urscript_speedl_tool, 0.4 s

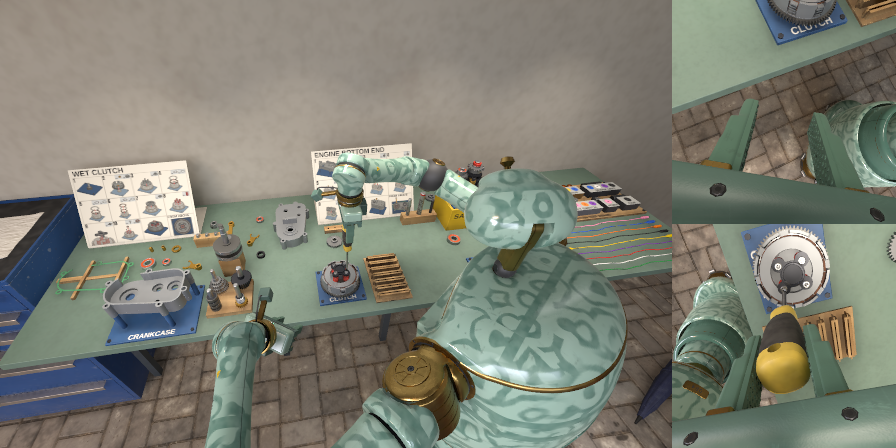R 31 602 632, -1 100 1, -14 -1 99, 32. L -121 691 399, 30 74 60, 90 -1 -43, 42. Base. Camera 865, 0 67 75, 100 1 0

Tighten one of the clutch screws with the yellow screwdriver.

speedl(in_tool([-0.001, 0.004, -0.012, 0.00, 0.01, -2.08]), a=5) # right
rq_move(203) # right
speedl(in_tool([0.000, 0.000, 0.000, 0.00, 0.00, 0.00]), a=5) # left
rq_move(157) # left
set_base([0.000, 0.000, 0.000])
